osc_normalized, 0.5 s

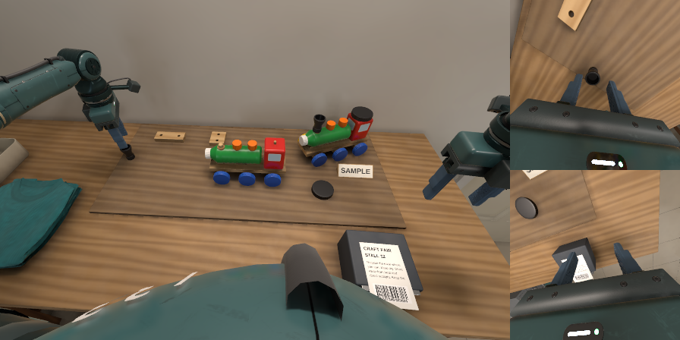R 402 -289 190, 1 0 -100, 1 -100 0, 67. L 536 475 90, 1 -1 -100, -87 -50 -1, 46. Base. Head 10 49. Camera 106 14 527, 65 12 -75, 18 -98 0

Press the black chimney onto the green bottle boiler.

[0.000, 0.000, 0.000, 0.000, 0.000, 0.000, -0.22, 0.001, 0.049, -0.037, 0.000, 0.000, 0.000, 0.17, 0.000, 0.000, 0.000, 0.000, 0.000]
